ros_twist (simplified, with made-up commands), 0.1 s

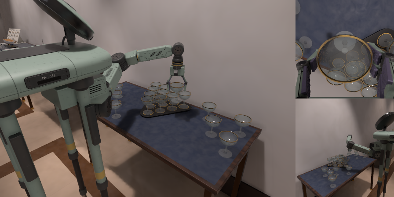R 737 -92 232, 0 -1 -100, -48 88 -1, 87. Base. Camera -186 -748 714, 64 63 -44, 69 -72 -3

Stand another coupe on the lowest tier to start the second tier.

twist: {linear: {x: 0.136, y: 0.187, z: 0.041}, angular: {x: 0.05, y: -0.02, z: 0.11}}
gripper: {position: 0.077}
cmd_vel: {linear: {x: 0.000, y: 0.000}, angular: {z: 0.00}}
